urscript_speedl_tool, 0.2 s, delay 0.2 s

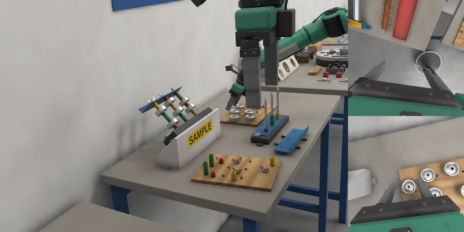R 209 528 1623, -40 88 24, 53 1 85, 61. L 121 158 556, 0 100 0, 43 0 90, 110. Base. Camera 611, -3 32 95, 99 10 0

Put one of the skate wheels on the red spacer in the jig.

speedl(in_tool([-0.074, 0.014, 0.103, 0.00, 0.00, 0.00]), a=5) # right
rq_move(113) # right
speedl(in_tool([0.000, 0.000, 0.000, 0.00, 0.00, 0.00]), a=5) # left
rq_move(0) # left
set_base([0.000, 0.000, 0.00])
